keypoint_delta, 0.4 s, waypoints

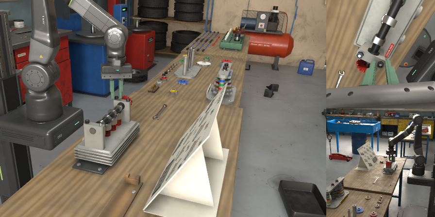R -158 418 1080, 0 100 -1, -97 -1 -26, 19. Base. Camera 1400, 2 40 92, 100 -5 0

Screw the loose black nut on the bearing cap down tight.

R500500500475501506526501494 B500500500
